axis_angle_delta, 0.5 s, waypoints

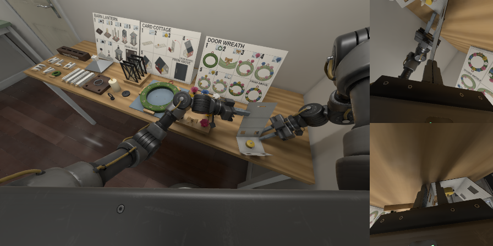R 418 -379 796, -3 62 -78, -100 -6 -1, 22. L 463 -267 921, -6 -98 -18, 95 0 -32, 0. Base. Camera 120 1 1350, 56 1 -83, 1 -100 0

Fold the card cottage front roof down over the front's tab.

right position: 0.0 0.0 -0.5; rotation: -0.93 -0.33 -0.17 0.4; gripper: 2.1
left position: -2.7 -0.1 0.4; rotation: -0.01 -1.00 0.00 18.2; gripper: 0.0
base: 0.0 0.0 0.0
